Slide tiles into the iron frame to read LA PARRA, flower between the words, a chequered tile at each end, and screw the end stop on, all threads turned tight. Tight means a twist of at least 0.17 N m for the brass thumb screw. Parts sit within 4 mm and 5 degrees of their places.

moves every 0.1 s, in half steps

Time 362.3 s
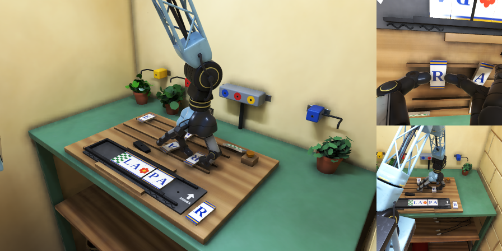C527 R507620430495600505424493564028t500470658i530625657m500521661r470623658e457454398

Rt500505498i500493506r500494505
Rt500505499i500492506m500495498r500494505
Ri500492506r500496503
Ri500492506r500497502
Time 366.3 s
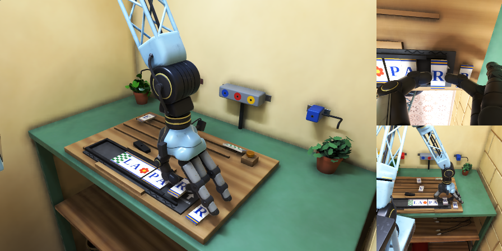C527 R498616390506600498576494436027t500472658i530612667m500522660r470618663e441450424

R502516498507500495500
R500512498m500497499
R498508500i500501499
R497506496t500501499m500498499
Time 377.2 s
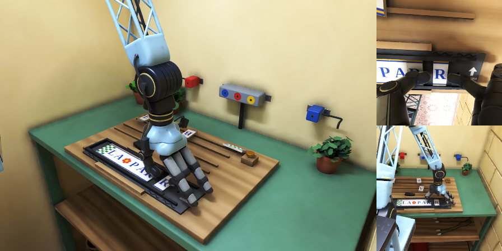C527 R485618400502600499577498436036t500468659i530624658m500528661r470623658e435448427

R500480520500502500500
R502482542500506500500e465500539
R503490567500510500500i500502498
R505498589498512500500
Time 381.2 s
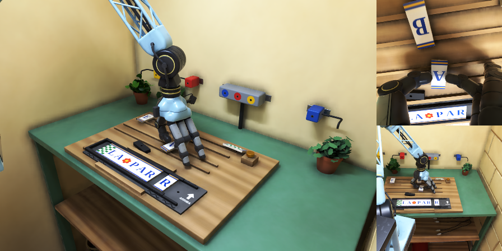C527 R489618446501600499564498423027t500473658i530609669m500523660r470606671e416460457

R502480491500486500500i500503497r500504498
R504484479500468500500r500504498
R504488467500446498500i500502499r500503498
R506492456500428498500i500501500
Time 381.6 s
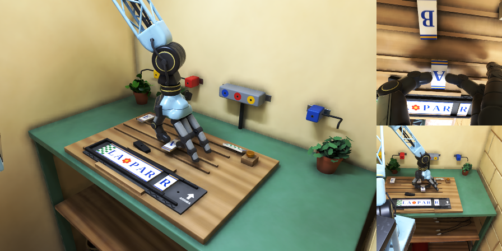C527 R490615441503600499583497444027t500473658i530614666m500523660r470610668e418455451

R507496450500418498500r500502499e539468437
R508500447498416498500i500503497r500502499e544472432
R508500447500414498500e546470424
R510498447500414498500r500501499e549470415
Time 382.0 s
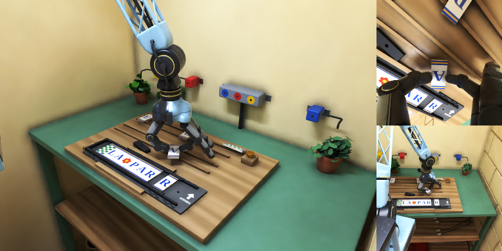C527 R491615431505600501600495502027t500473658i530612668m500523660r470612667e427448437

R508498447502416498500e546474414
R507500452502420498500e542478414
R507498454502424498500
R507500454502426498500
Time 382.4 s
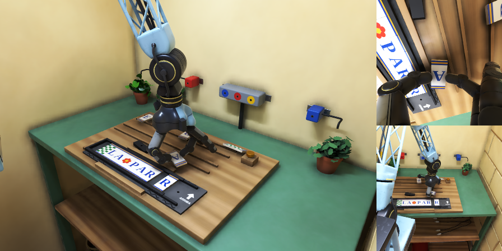C527 R493615421505600504583493556027t500473658i530612668m500523660r470613666e436444419

R508498456502426498500
R507500454502426500500
R507500454502424500500
R509500451502424500500
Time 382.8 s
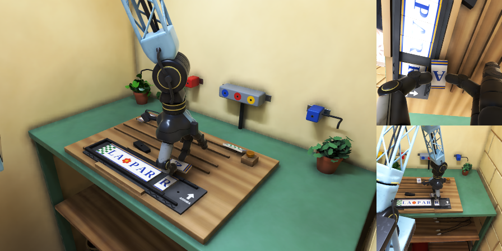C527 R494615412503600507542492591027t500473658i530612668m500523660r470613666e442442402

R509498451504422499500
R509498451504420499500
R509500449504418499500
R510500447502412502500e522508424
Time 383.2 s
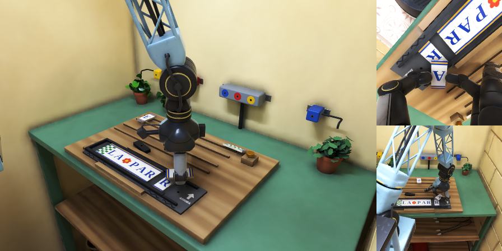C527 R495615402499600510485490598027t500473658i530612668m500523660r470613666e447442385

R512500445502408502500e520510427
R510500447502412502500e517512431
R507502454504422501500e515512440
R506500466502442502500e510508459
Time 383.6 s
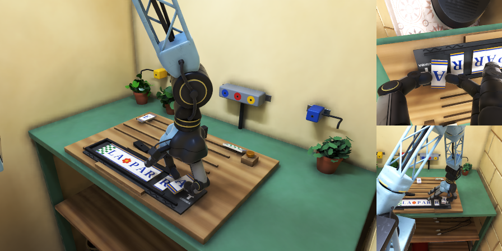C527 R497615392492599509432488572027t500473658i530612668m500523660r470613666e451444371

R504500479500464502500
R502500489500484500500
hold
R500500500500500500500
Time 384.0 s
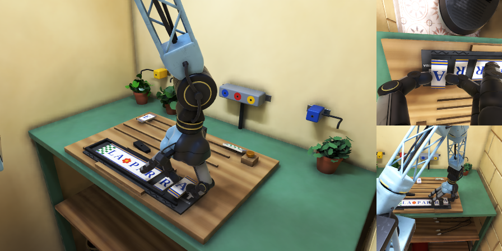C527 R498615390491599508424488564027t500473658i530612668m500523660r470613666e452445367

hold
R500500500
hold
R500506500505500495500i500507495
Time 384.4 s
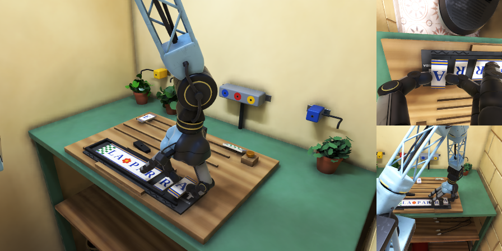C527 R498615390491599508424488564027t500473658i530612668m500523660r470613666e452445367

R502514500510500490500
R500516498509500492500
R498512498r500501499
R498508500
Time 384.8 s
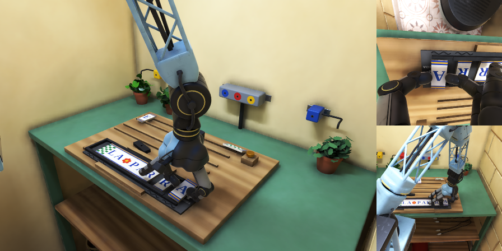C527 R498618390495599512423488563027t500473658i530617664m500523660r470614666e453446362

R497504496t500501500m500498499
R497504496496500503500i500501500m500499500
R500508500493500505500t500499500i500499500m500501500r500499501
R501508504493500505500i500499500
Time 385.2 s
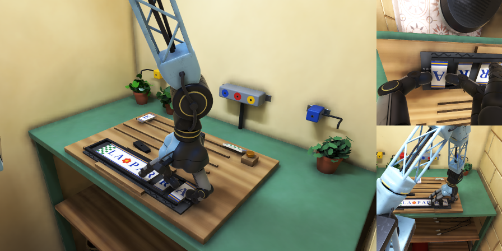C527 R497619390493599510424488564027t500473658i530616664m500523660r470614666e454447364

R500506502493500505500t500498500i500500501m500502500
R495502505t500496500i500503498m500505500r500505496
R490502512498500502500t500498500i500506495m500504500r500508494
R479500520502500502500i500507495r500509493
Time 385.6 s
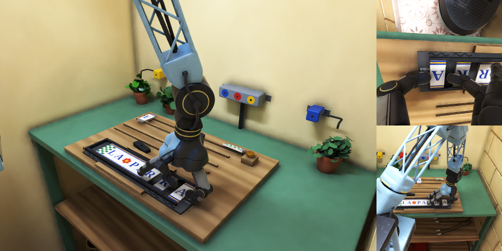C527 R496620391491599508424488564034t500470658i530620661m500528660r470620661e455448368

R468498525503500504500
R459498532
R454500537
R458500535
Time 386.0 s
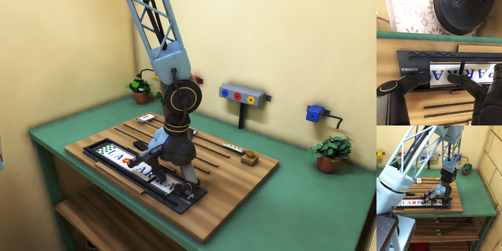C527 R488620398489599509424486564035t500470658i530623658m500528660r470623659e453446371

R463500530
R476498521
R482500514
hold
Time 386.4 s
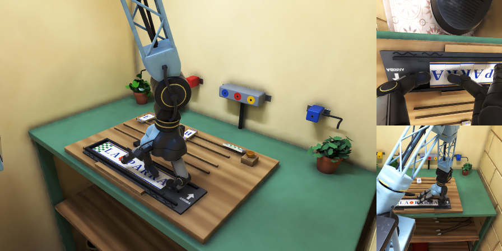C527 R483620402490599509424486564035t500469658i530623658m500528660r470623659e452445374

R496500503
Rt500500499
hold
hold
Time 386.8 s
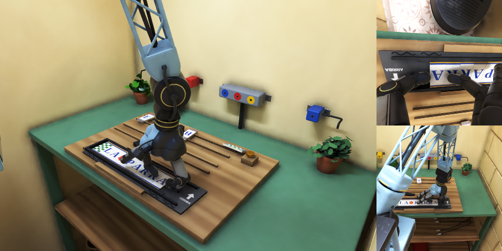C527 R483620402489599509424486564035t500469658i530623658m500528660r470623659e452445374

R502494498t500501500
R504486497i500502499m500498500r500502498
R502480498
R502480502500502500500t500503499i500498501m500494498r500500499
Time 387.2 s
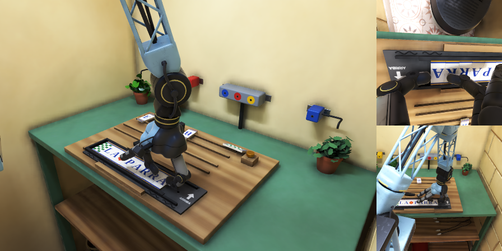C527 R484616402490599509424486564032t500470657i530623659m500525660r470624658e449443373

R505474505500514500500t500501500i500499500m500498499r500501499
R512470510500530500500t500504500i500502498m500497500e478482510
R521476516500554500500t500502500i500504496m500496499r500499501e481486520
R529488525500572500500t500507497i500501499m500488495r500493506e490494531
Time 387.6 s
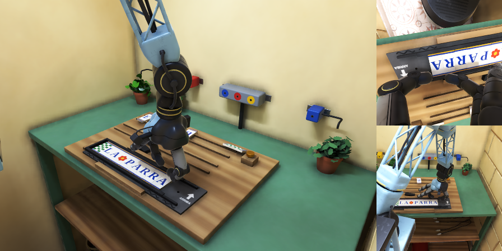C527 R488612405493599512451486586022t500474657i530619662m500519658r470623659e446440377

R536498530500588500500t500501500i500505496m500500501r500500501e495500540
R539500533500596500500t500502500i500505496m500499501r500501499e496502552
R541500535500600500500t500500502m500506503r500504497
R539500535500600498500t500500501i500503497
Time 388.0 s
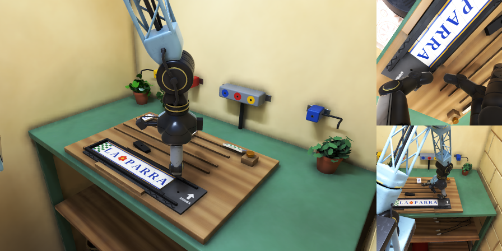C527 R495612411501599514509486599022t500475658i530623658m500521660r470625657e445440385

R539500533500594498500i500502498
R534500530500588498500
R534500528498582500500
R532498528498580500500
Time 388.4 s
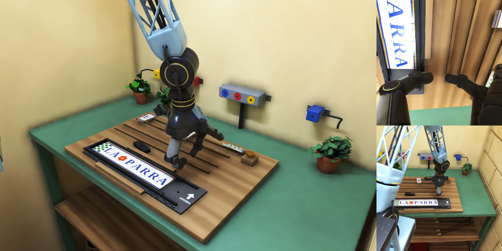C527 R503612417509599510566487574024t500475658i530624657m500522660r470625657e443442400

R532498530498578500500
R530500529500576498500e476522596
R532500528500576498500e473528601
R532500528498578498500e471534601
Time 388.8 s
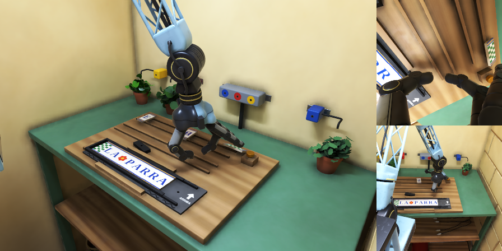C527 R509612422513599504595487528024t500475658i530625657m500522660r470625657e439446419

R532500528498578500500e473540603
R534500530498580500500e471548603
R534500530500582500500e473556603
R534502530500582500500
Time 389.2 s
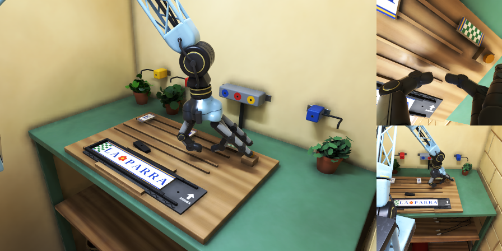C527 R516612428512599497595488470024t500475658i530625657m500523660r470625657e434455440

R536500530500582500500
R536502530498584500500
R536502530498584500500
R537502532500584500500
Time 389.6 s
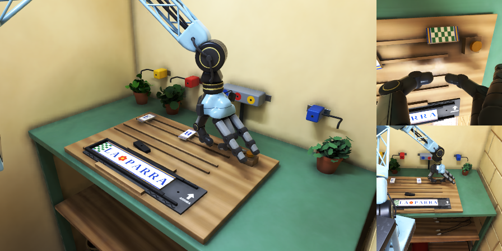C527 R524612434507599490562488422024t500475658i530625657m500523660r470625657e431470457

R538500529500584498500e498576555
R538500527500584500500e505576548
R536500530500584500500e510574539
R538500527502584500500
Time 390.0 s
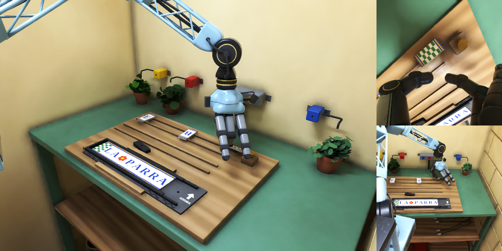C527 R531611440501599488506488401024t500475658i530625657m500523660r470625657e432485467

R536502528502584500500
R536502528500582500500
R534504526500578500500e528556507
R533506522502572500500e527550503
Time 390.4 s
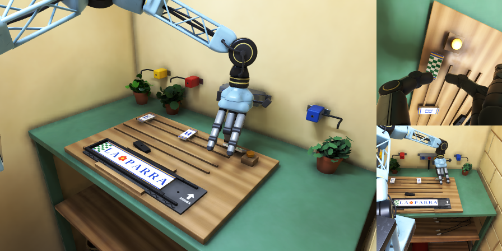C527 R539612445494599489451488414024t500475658i530625657m500523660r470625657e437497469

R523510516502554500500
R516514509502534500500
R507512505502516500500
hold
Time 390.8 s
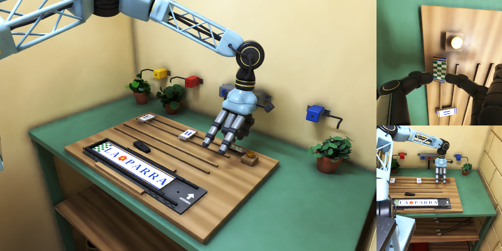C527 R542614447492599492433489427024t500475658i530625657m500523660r470625657e441503469

R500500500
R500500500500500500500
R500500500
hold
hold
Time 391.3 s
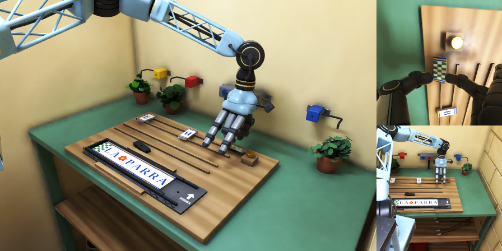C527 R542614447492599492433489427024t500475658i530625657m500523660r470625657e441503469

R500506500500498498500
R500516500500496498500
R500522500
R500522500
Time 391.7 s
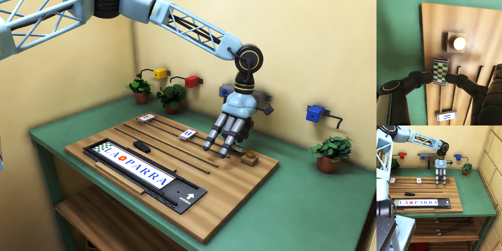C527 R542617447493599491434489426024t500475658i530625657m500523660r470625657e441504469

R498518498
R497514496
R495506495
R495502493
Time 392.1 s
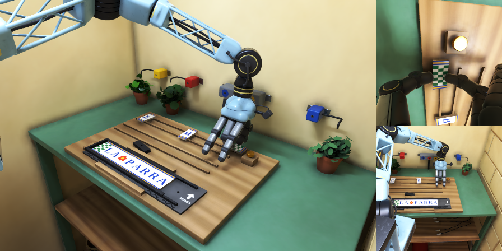C527 R541619447493599491434489426024t500475658i530625657m500522659r470625657e441505469

R495500493
R494498491t500499500m500502501
R495498493502500500500t500495500m500506501
R495498495505500495500t500499500m500502500
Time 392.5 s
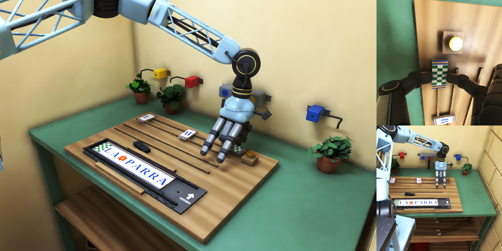C527 R540619445494599492434490426029t500473658i530625657m500525660r470625657e441504469

R495500495511500492500t500498500m500502500
R495502493514500489500
R497502494510500490500e491480498
hold
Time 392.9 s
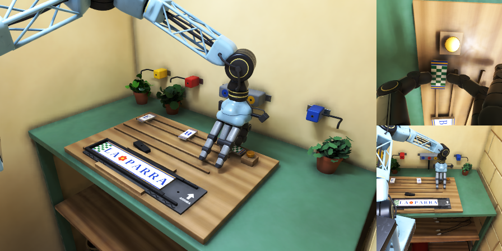C527 R539620444500600500434500425030t500472658i530625657m500526660r470625657e439499468

hold
Rt500502500m500498500
Rt500506500m500495500
Rm500495500
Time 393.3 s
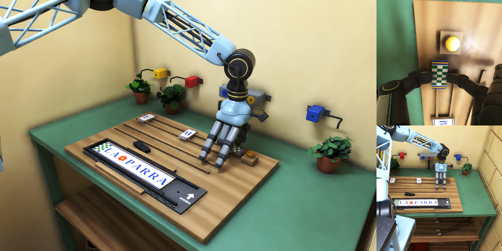C527 R539620444501600499434500425027t500474658i530625657m500525661r470625657e439499469

Rt500499500m500499500
Rt500500499i500498502m500496498r500498501
Rt500502498i500493506m500494497r500494505
Rr500493506
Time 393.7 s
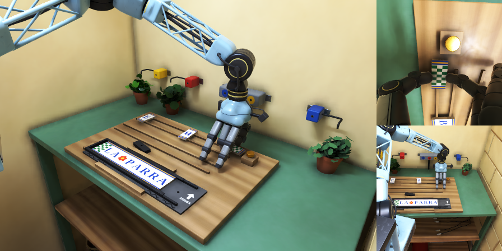C527 R539620444501600499434500425027t500474658i530619662m500524660r470620661e439499469

Ri500492506r500492506
Ri500492506r500492506
Ri500492506r500492506
Ri500492505r500492505
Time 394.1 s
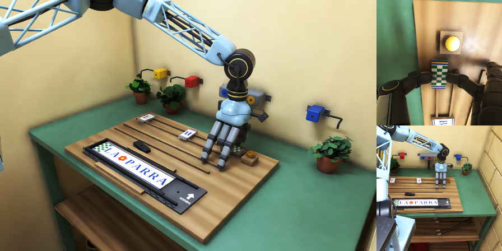C527 R539620444500600499434500425027t500474658i530611668m500524660r470614665e439499469

Ri500494504r500492505
R500498502i500496502m500496498r500492505
R500496502502500500500i500497502r500492505
R500490502t500502499i500499500r500494504
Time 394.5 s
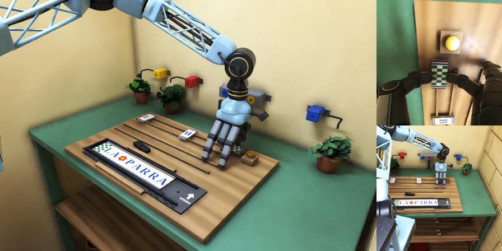C527 R539619444500600499434499425027t500474658i530605671m500524660r470609669e439499469

R500484498i500501499r500497502
R497480496500492500500i500503498m500497499r500501500
R494478491500480500500i500504498r500503498
R486472482500458500500i500504498
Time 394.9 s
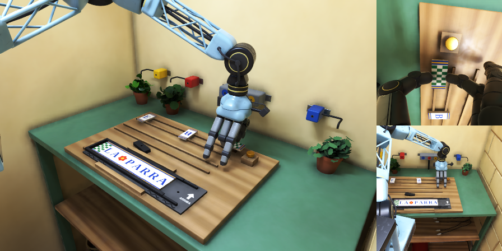C527 R538614443500600500446500416027t500474658i530610669m500524660r470609669e438493467

R481464473500440500500i500503498r500502498e489452484
R478466470498426500500
R475482468496418501500i500502499r500502499
R475492466496414501500r500502499
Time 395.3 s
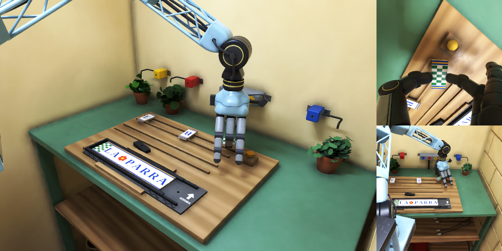C527 R533610437500600498491498400027t500474658i530612667m500524660r470612667e436485463

R474496462498414500500i500501499e499452472
R473498465498416500500i500501499
R473500465496416501500
R475498464496416499500
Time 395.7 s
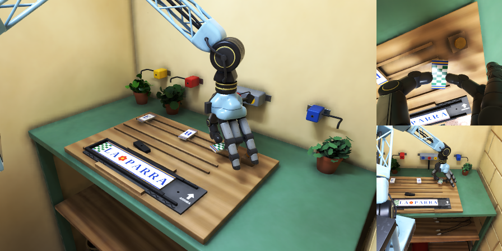C527 R528610430502600497550496414027t500474658i530613666m500524660r470612667e436475457

R475498464498414498500
R473498465498414498500e505448450
R473500465498414498500e506450448
R473500465498416498500e509452441
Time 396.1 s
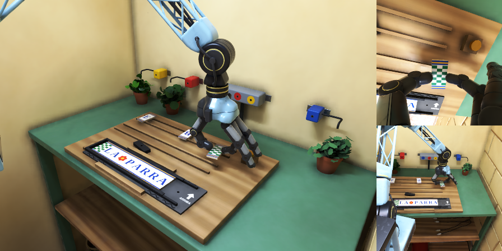C527 R522610423505600498591494459027t500474658i530613666m500524660r470612667e437464446

R475498464500416498500e511450433
R475498464500416500500
R473498465500414500500
R473500465500414498500
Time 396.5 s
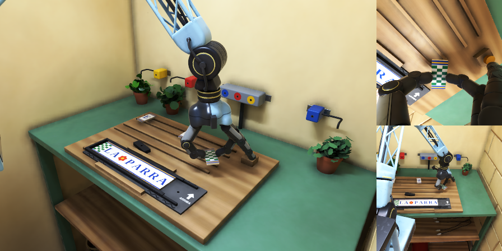C527 R517610416506600501598494519027t500474658i530613666m500524660r470612667e439454432

R474500462502414498500
R474498460502412500500
R474498460502412500500
R472498463502412500500e515476418
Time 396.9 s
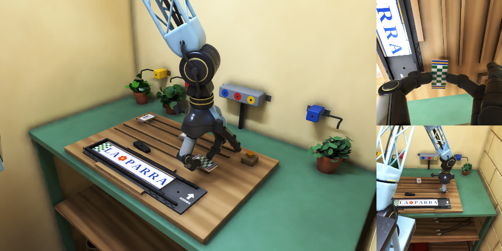C527 R511610409506600506568492573027t500474658i530613666m500524660r470612667e443446413

R472500463502410500500
R472500463502408500500
R474500458502404500500
R471498457504400499500
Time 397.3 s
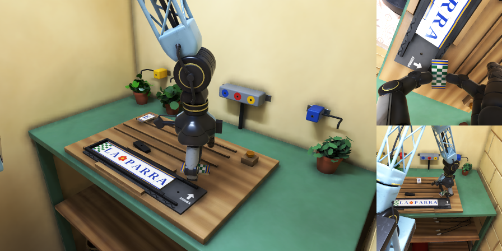C527 R505610401502600509508491599027t500474658i530613666m500524660r470612667e445442396

R471500457504398501500e512494424
R471500457502400502500e510498435
R472510463502408502500e512504445
R477520468502418502500e518512454
